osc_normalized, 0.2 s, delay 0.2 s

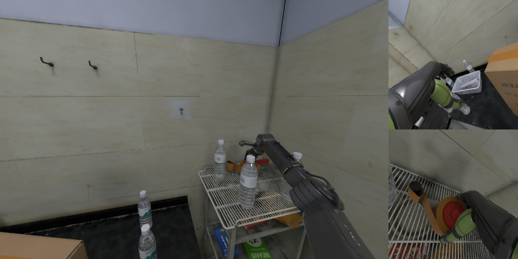R 553 -674 1092, 2 3 -100, 83 -56 0, 96, tips 14 -13 122, 21 109 123, 5 104 126, -12 99 123, -28 98 105. L 454 480 1159, 50 9 -86, -85 -15 -51, 75, tips 15 -2 124, 21 -91 126, 4 -92 126, -12 -92 121, -27 -90 109. Base. Head -29 14. Camera 105 -48 1486, 85 -48 -24, -49 -87 0

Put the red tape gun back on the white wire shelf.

[-0.001, -0.004, -0.007, 0.000, 0.000, 0.000, -0.88, 0.000, 0.000, 0.000, 0.000, 0.000, 0.000, 0.000, 0.000, 0.000, 0.000, 0.000, 0.000, 0.000, 0.000, 0.000, 0.000, 0.000, 0.000, 0.000, 0.000, 0.000, -0.56, 0.000, 0.000, 0.000, 0.000, 0.000, 0.000, 0.000, 0.000, 0.000, 0.000, 0.000, 0.000, 0.000, 0.000, 0.000, 0.000, 0.000, 0.000, 0.000, 0.000]
